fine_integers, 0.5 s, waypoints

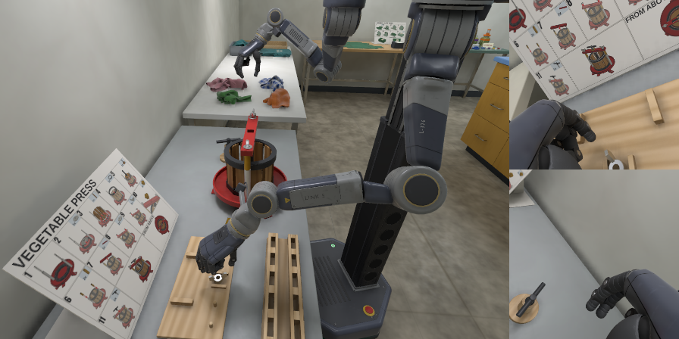R 341 -460 362, 0 0 -100, 99 12 0, 46, tips 15 16 124, 24 77 125, 7 77 125, -10 40 66, -22 39 60. L 548 262 73, 0 0 -100, -100 -9 0, 37, tips 15 -11 124, 15 -82 126, 6 -44 74, -10 -41 66, -21 -39 59. Base. Camera 548 718 666, -17 -82 -55, -98 19 1
34055,-46045,36243,-20833,-23490,-29,4594,1521,1632,12402,2355,7728,12525,657,7724,12500,-991,4036,6602,-2161,3871,5970,54839,26189,7339,-23196,21179,18,3719,1473,-1087,12432,1463,-8249,12554,598,-4363,7414,-990,-4063,6553,-2146,-3878,5925,0,0,0

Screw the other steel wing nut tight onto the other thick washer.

34048,-46060,36253,-20831,-23494,-24,4590,1532,1556,12405,2353,7744,12527,654,7715,12500,-997,4044,6560,-2139,3865,5970,54906,26302,5058,-23291,21079,35,3750,1485,-1055,12433,1466,-8268,12555,570,-4378,7387,-992,-4062,6536,-2126,-3870,5894,16,1,1
